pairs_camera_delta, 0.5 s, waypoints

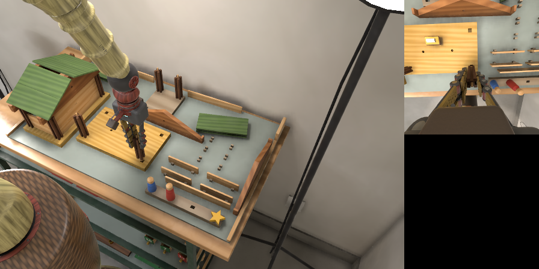R -209 23 1129, 0 64 77, 89 35 -29, 21. Base. Camera 1025, 0 -63 -77

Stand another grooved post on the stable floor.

position x=+0 y=+3 z=+4 rotation rx=+0.4 ry=+0.3 rz=-0.5 grip=-21
